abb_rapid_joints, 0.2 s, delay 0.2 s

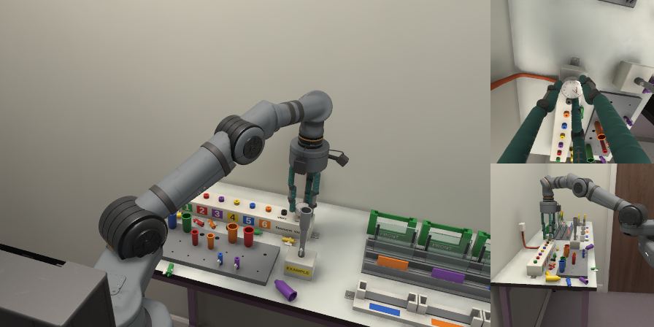R joints -10 41 60 35 -32 102 155, 644 -232 910, 0 0 -100, -61 -79 0, 44. Torso joints 701. Base. Camera -390 -394 1641, 82 27 -50, 32 -95 2
MoveAbsJ [-10.1,41.4,60.0,35.1,-31.7,102.4,154.5], vmax, fine, tool0;
g_MoveTo 43.9;
Set_torso [700.5];
Set_base [0.0,0.0,0.0];

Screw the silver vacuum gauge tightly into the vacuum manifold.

MoveAbsJ [-11.0,42.5,60.9,33.2,-32.3,103.7,166.3], vmax, fine, tool0;
g_MoveTo 33.1;
